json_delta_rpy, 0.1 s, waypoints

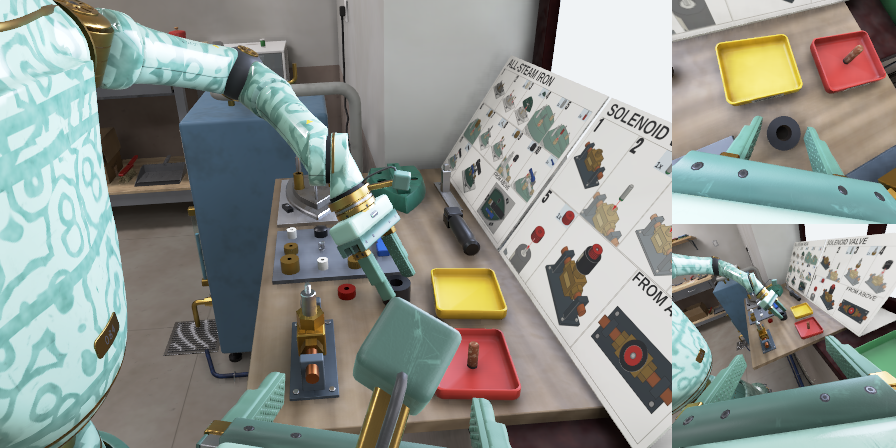R 434 -248 236, 17 92 -36, 98 -20 -4, 110. L 501 196 35, 45 -29 -84, -54 -84 0, 59. Camera 421 -467 465, -1 90 -45, 100 -1 -5

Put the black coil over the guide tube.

{"right": {"position": {"x": -0.1, "y": -0.3, "z": 0.1}}, "left": {"position": {"x": 0.0, "y": 0.0, "z": -16.0}, "rotation": {"roll": 0.4, "pitch": 0.5, "yaw": 0.1}}}
